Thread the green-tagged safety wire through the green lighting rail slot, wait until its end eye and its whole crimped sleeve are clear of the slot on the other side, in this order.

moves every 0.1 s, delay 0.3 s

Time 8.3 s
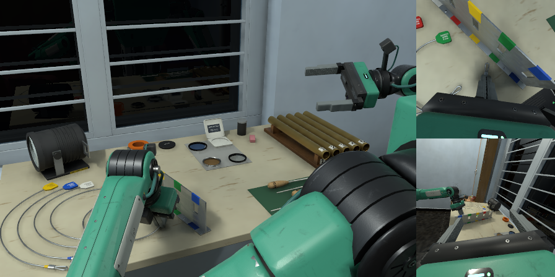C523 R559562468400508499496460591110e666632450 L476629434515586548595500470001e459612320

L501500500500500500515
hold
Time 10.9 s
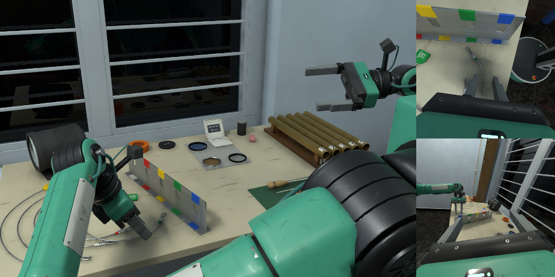C523 R559562468400508499496460591110e666632450 L468626423544586525549500413027e454602319

L501503502500495500500
L501503501500496500500
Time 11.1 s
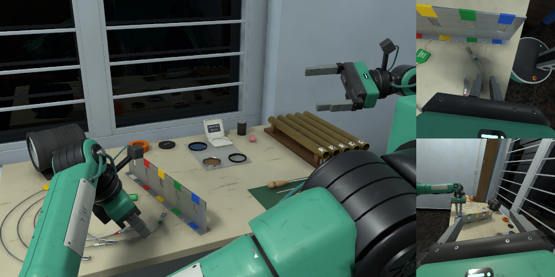C523 R559562468400508499496460591110e666632450 L468626423543587526551500414016e454603319

L502503500
L501503500
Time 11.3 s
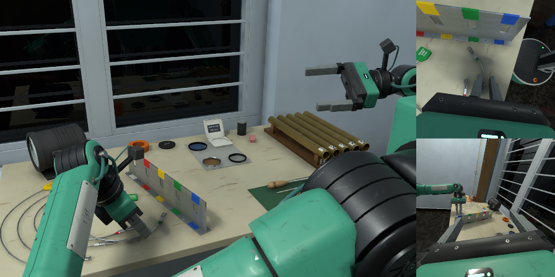C523 R559562468400508499496460591110e666632450 L468627424542587527554500416016e455604319

L501503500
L501503499
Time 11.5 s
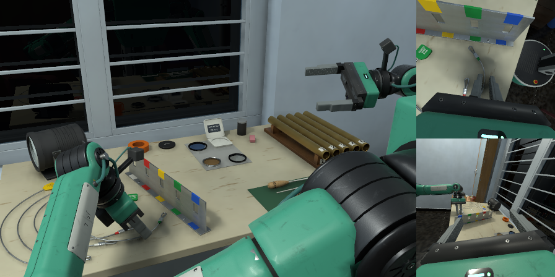C523 R559562468400508499496460591110e666632450 L468628424541587528556500417016e455604318

L501503499
L501503499
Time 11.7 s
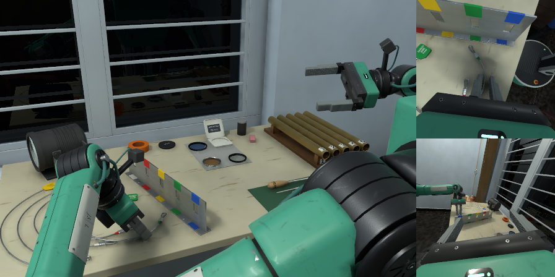C523 R559562468400508499496460591110e666632450 L468629424541587528556500417016e455604318

L501499499
hold
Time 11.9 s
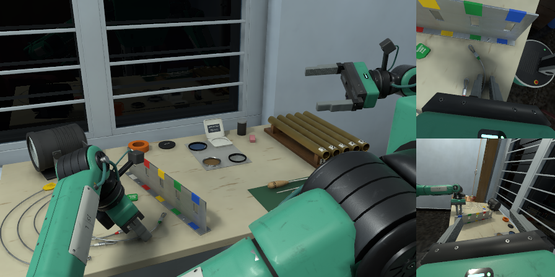C523 R559562468400508499496460591110e666632450 L468629424542586528556500417016e455605318

hold
hold
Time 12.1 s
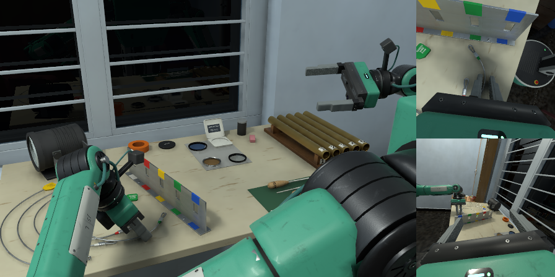C523 R559562468400508499496460591110e666632450 L468629424542586528556500417016e455604318

hold
hold
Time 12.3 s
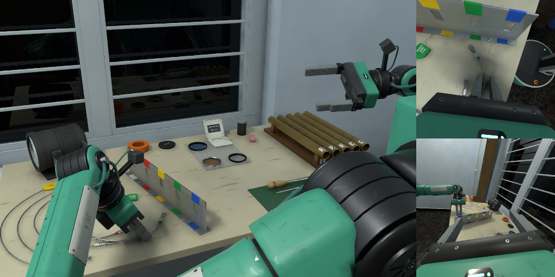C523 R559562468400508499496460591110e666632450 L468629424541587528556500417016e455604318

L501499499500500501484
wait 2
L501500500
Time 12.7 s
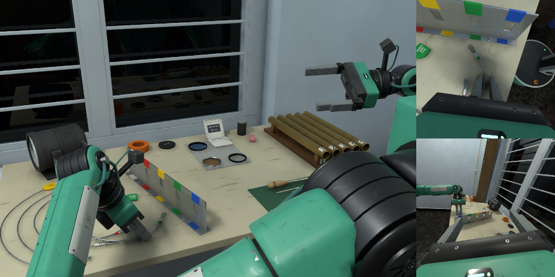C523 R559562468400508499496460591110e666632450 L468629424541587528556500417006e455604318

hold
hold
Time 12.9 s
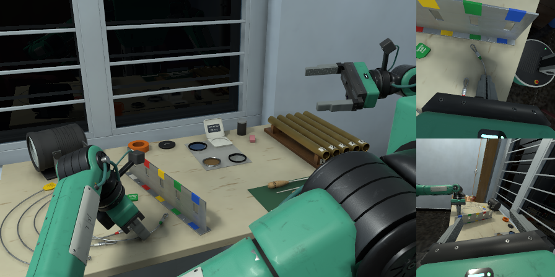C523 R559562468400508499496460591110e666632450 L468629424541587528556500417002e455604318

hold
L501500500500500500500
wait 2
L502491500501505498500
L501483501502511496500
L500479502502515494500
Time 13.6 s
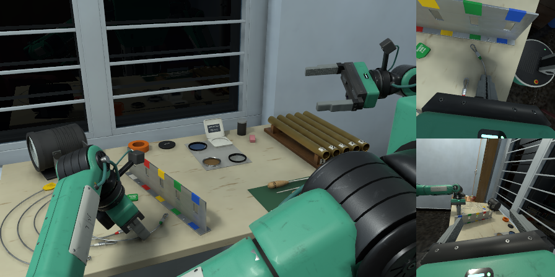C523 R559562468400508499496460591110e666632450 L468629424541587528556500417002e455604318

L499480503502517493500
L496482505502517493500e493493525
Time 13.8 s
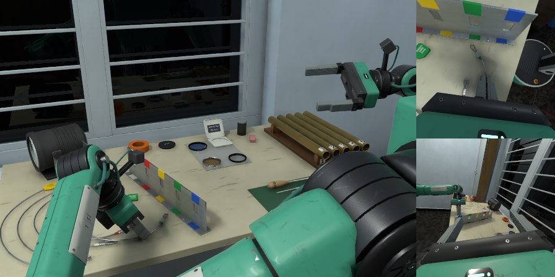C523 R559562468400508499496460591110e666632450 L468627424544586527552500414002e454604320

L493484507503517494500e490485524
L491488508503517494500e491485525
